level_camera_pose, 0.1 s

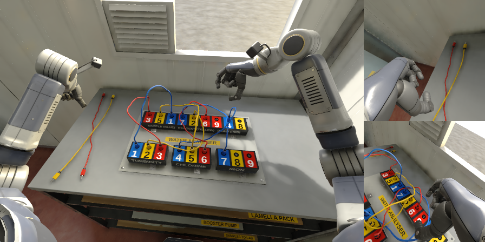R 145 344 449, -31 94 -14, -42 -1 91, 39, tips 15 10 115, 15 84 116, 6 43 74, -10 40 66, -21 39 60. L -386 403 470, -5 100 6, 72 7 -69, 17, tips 17 -24 106, 17 -70 107, 6 -43 74, -10 -41 66, -22 -39 60. Base. Camera 1387, 0 73 68, 100 0 0
R536586362469594486458499591039t500500500i500500500m500500500r500500500l500500500 L403601367495600506572507431017t500500500i500500500m500500500r500500500l500500500 B500500500

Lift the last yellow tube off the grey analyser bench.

R544585358469594485457500590040t500499500r500500499 L401609369494600505574508433017i500499500m501500500
